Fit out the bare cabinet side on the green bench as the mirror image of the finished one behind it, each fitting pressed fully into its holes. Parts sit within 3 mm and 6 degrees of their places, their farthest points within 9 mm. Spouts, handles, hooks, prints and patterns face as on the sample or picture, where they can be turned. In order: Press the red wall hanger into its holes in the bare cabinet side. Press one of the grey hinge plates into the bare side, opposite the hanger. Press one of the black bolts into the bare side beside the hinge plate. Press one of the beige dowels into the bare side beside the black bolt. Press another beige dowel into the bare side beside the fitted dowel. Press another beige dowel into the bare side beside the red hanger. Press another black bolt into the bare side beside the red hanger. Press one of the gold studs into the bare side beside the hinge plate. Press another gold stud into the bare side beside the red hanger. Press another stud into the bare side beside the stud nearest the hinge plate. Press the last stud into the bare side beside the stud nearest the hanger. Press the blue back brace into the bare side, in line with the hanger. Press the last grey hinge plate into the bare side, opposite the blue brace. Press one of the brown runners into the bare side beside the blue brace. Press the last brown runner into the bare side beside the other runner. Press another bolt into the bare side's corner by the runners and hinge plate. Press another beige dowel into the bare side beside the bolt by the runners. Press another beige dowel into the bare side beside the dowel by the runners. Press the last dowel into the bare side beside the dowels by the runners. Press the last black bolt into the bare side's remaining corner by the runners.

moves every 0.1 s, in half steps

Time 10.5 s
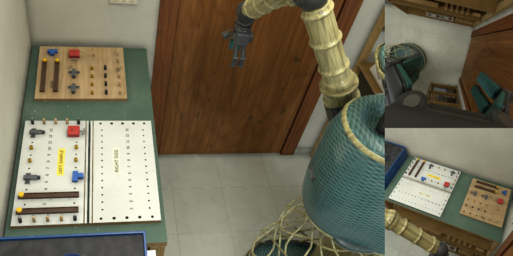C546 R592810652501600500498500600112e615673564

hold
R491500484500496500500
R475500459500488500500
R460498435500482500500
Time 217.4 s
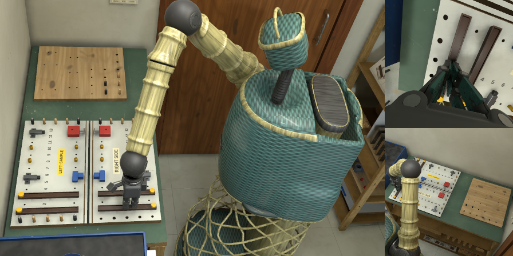C546 R496855487500600500486500599000e524710565

hold
R500508500
R500518500
R500518500
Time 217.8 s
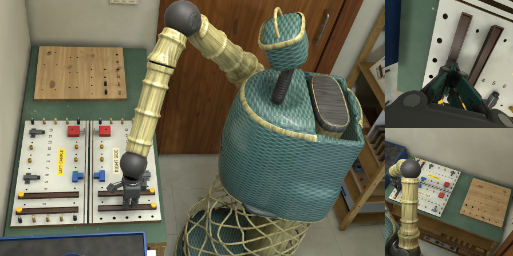C546 R496857487500600500486500599000e523711564

R502516499
R502520499
R502524499
R500528500
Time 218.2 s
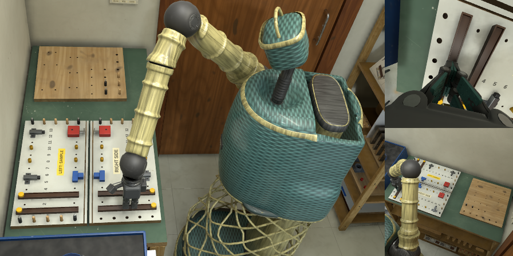C546 R496857487500600500486500599000e523711564

R500530500
R500532500
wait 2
R502514499
R500494500
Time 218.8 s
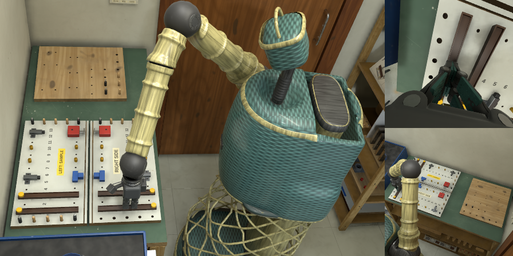C546 R496857487500600500486500599000e523711564

R498464505
R496438518500500500530e510472547
R489446554e503472572
R475470587e499476582
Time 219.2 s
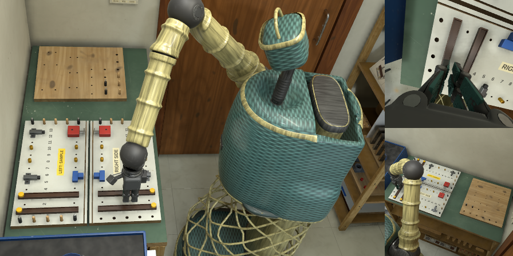C546 R495847492500600500486500599021e525706573

R467488602e496482584
R469496606e496486584
R472500607e497490582
R470500608e498492583
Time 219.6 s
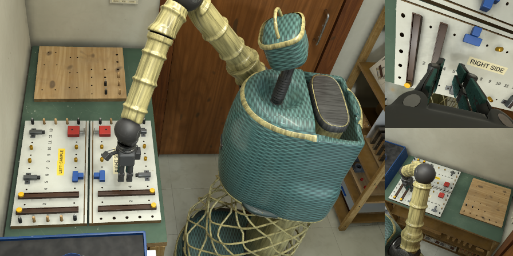C546 R488846515500600500486500599030e525703592

R469500606e500496584
R469500606e502498583
R469500606e506500581
R469500606e508500582
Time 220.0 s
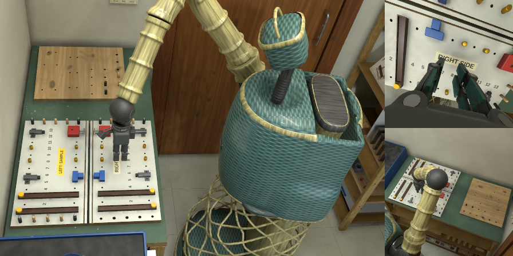C546 R481846539500600499486501599030e525702611

R469500606e511504583
R470498608e511506583
R471498605502498499500
R471500605
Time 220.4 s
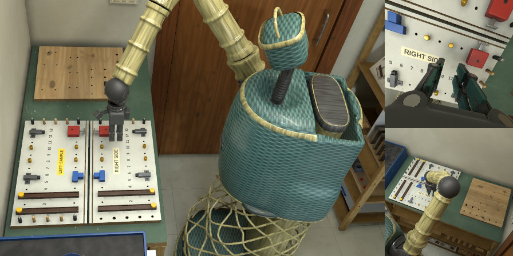C546 R475846562501600499486501599030e527704631

R469500606e520512578
R469498606501500502500e521516580
R469498606e522516577
R469500606e521518573
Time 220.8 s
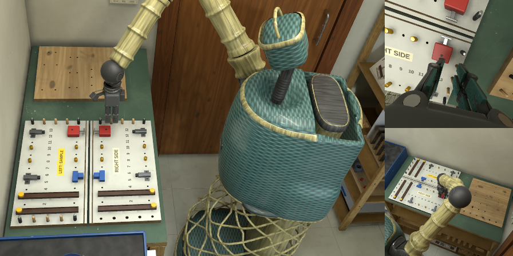C546 R468846586500600499485501599030e531707649

R470500603e522520570
R468498604e523522567
R469498606e524524564
R471500605e525526562
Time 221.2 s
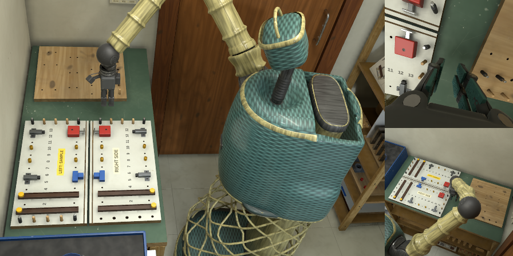C546 R461846609500600499485501599030e537713665

R470500603e523526558
R469498606e524526556
R471498600e521526550
R472500595e518526545
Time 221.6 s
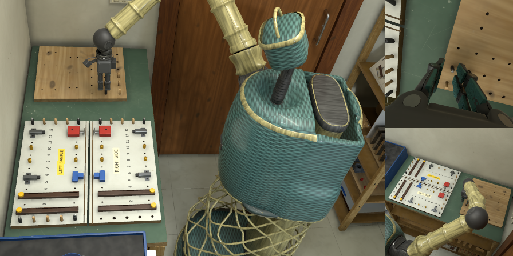C546 R454846632500600499485501599030e542719678

R476502581e512524534
R482504562
R489510534
R495516512
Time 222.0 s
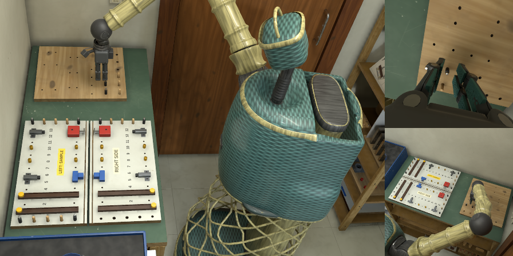C546 R450847646500600499485501599030e544724684

R498512501
hold
hold
R501498497500498500500
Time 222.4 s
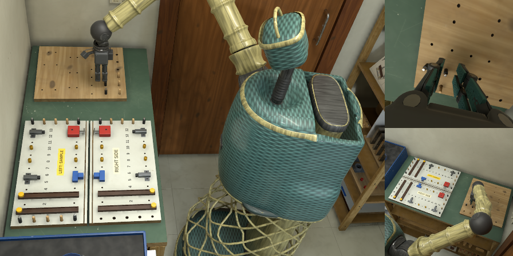C546 R450849646500600500485500599030e543724684

hold
hold
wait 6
R499500498
hold
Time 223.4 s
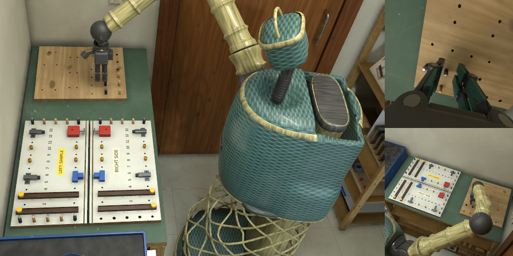C546 R450849646500600500484500599030e543724684

hold
hold
R505520497
R510540497
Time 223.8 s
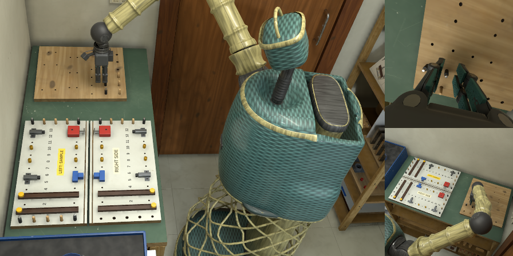C546 R451852646500600500484500599030e542725684

R508540498
R504528498e489512501
R502516499e493510504
R499506498e496506502
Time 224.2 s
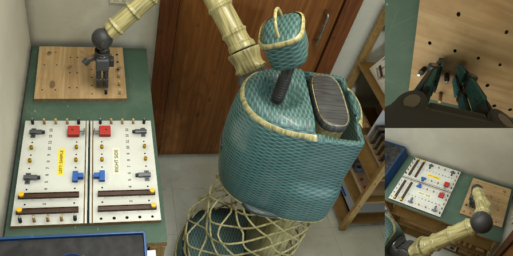C546 R451858646500600500484500599030e540727684

R499500498
hold
R502498499500500500470
hold
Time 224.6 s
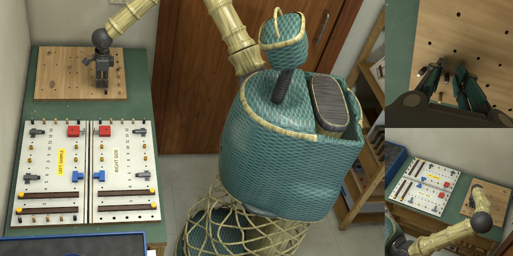C546 R451858646500600500484500599024e540727684

hold
hold
hold
hold
R499486498
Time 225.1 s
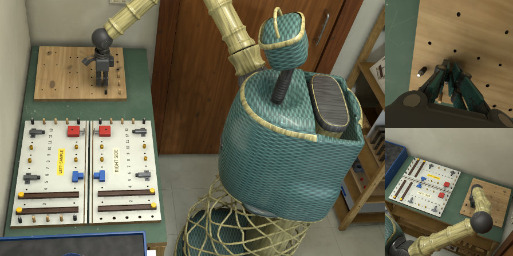C546 R451858646500600500484500599010e540727684

R499472498
R502456499
R505446493e523480501
R514444463e521472488
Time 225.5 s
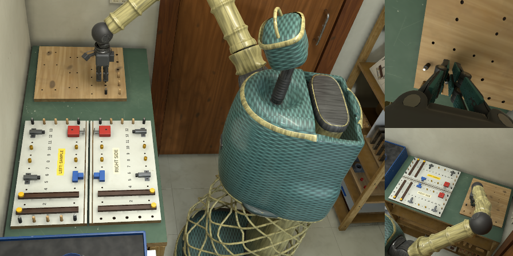C546 R451849645500600500484500599010e544724684

R524452432e512464473
R532470412e499462462
R537488400e489466456
R537500397500502500500e484470450
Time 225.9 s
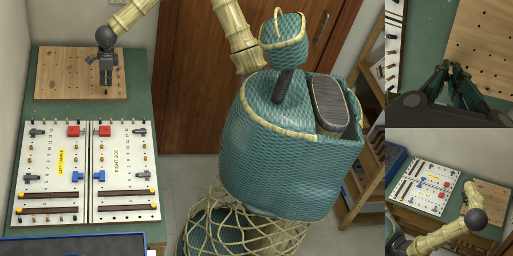C546 R458842627500600500484500599010e544716676

R537502400e483472448
R537500397e481472444
R537500397e480472443
R537500397e481474440
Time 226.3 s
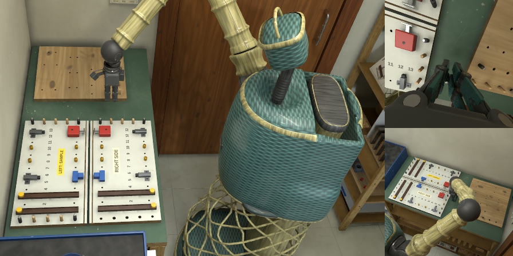C546 R466842605500600501485499599010e540709663

R536500398e482476437
R537500397e481478433
R537500397e480480431
R537500397e481480428
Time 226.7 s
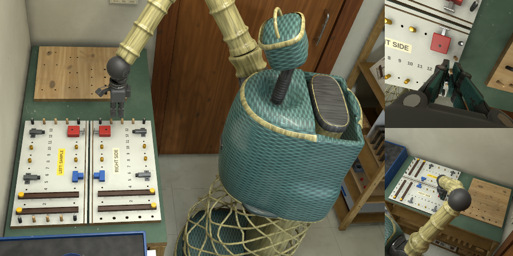C546 R475843583500600501485499599010e536703647

R537500397e483482427
R537500397e486484424
R536500398e487486423
R536498398e487488423
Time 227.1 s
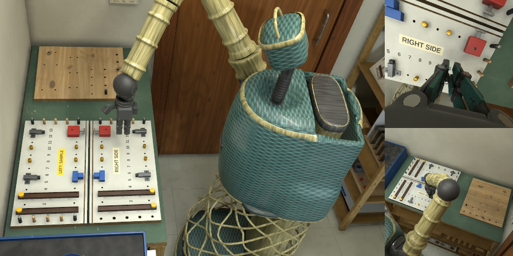C546 R483843561500600501485499599010e533699629

R536498396e489490422
R536500396e493492420
R537500397497502499500e494496419
R536500398e496498422
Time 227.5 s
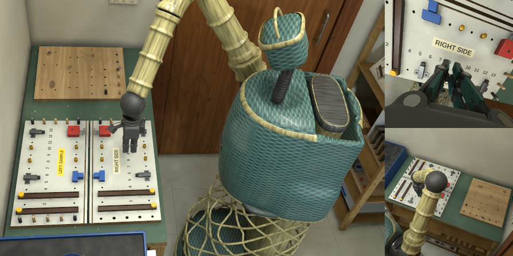C546 R491842538500600501486499599010e531697610

R537500397e497500420
R537500397e500502420
R537500397e501504419
R536500398e502506421
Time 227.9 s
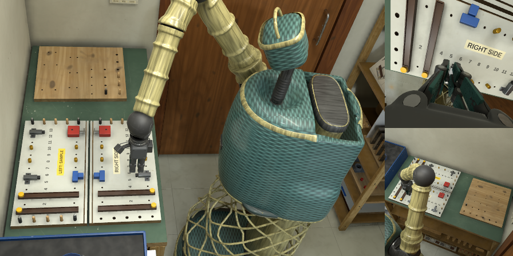C546 R500843516500600501486500599010e532697591

R536500398e505508422
R537500397e506510424
R536500398e508512423
R536506403e506516424
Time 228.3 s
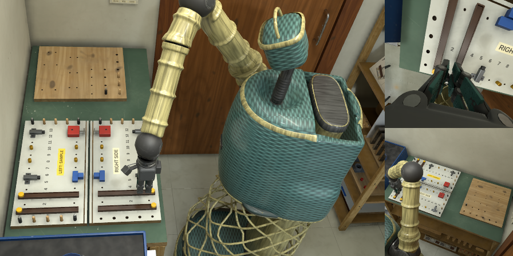C546 R508843494500600500486500599010e534699574

R533518414e491528437
R522534440e464542463
R511544466498502501500e448548485
R502540487e460536494
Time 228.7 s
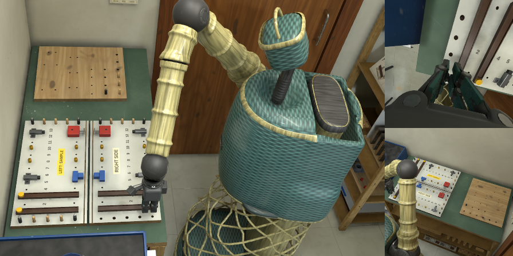C546 R513849480500600500487500599010e528707564

R501528497
hold
R501504502
hold
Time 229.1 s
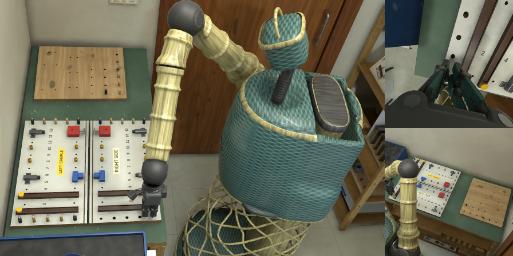C546 R513853480500600500487500599010e526709563

R500500500
hold
hold
hold
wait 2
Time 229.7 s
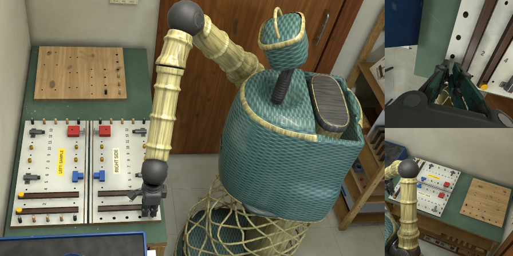C546 R513853480500600500487500599010e526709563

hold
R501500502
hold
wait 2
R501504502
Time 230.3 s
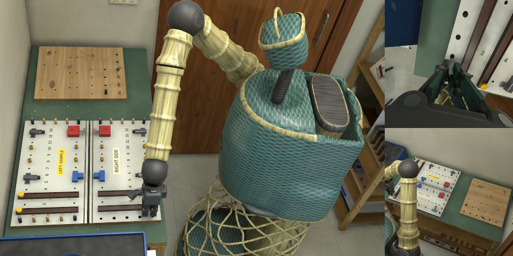C546 R513853480500600500487500599010e526709563

R501508502
R501508502e489508501
R501508502e483512507
R500510500e481516508
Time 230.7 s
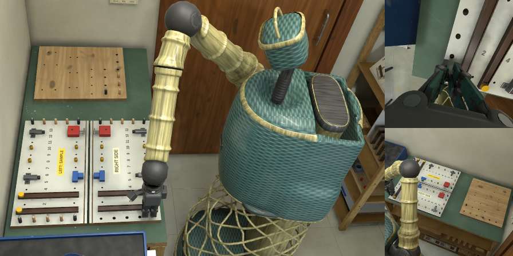C546 R513855480500600500487500599010e524710563

R500510500e482516505
R501508502
hold
hold
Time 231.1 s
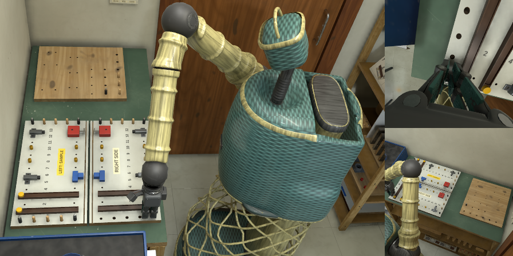C546 R513856480500600499487501599010e522712564

hold
R500506500
R500512500
R501516502
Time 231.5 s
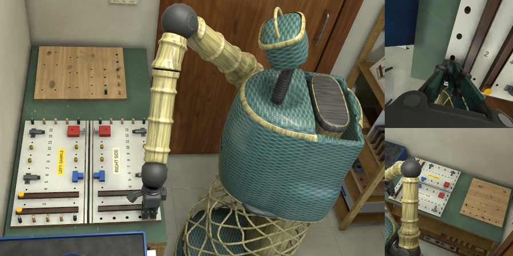C546 R513857480500600500487500599010e521713563

R501520502
R501524502
R501528502
R501530502
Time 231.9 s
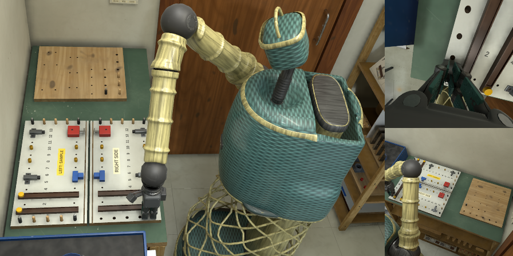C546 R513858480501600499487501599011e521713563

hold
hold
hold
R501510502
R501500502
